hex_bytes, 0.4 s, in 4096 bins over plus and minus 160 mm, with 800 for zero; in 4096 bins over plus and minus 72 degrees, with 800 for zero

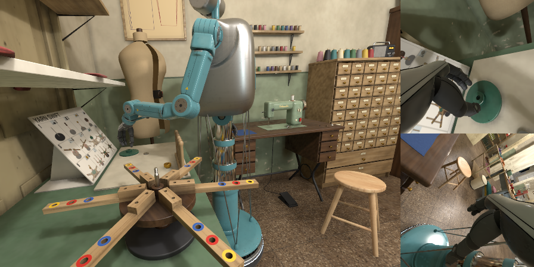R 174 329 1288, -9 96 -27, 98 4 -18, 96, tips 15 -12 123, 21 106 124, 4 106 125. L -398 268 948, 0 100 0, 84 0 -55, 42, tips 15 -18 124, 24 -75 125, 6 -75 125. Base. Camera 329, -1 24 97, 100 5 0

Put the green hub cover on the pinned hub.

80080080080080080000080080080080080080080080080080A81094D800800800A5E80B7C1803800836800800836800800800800
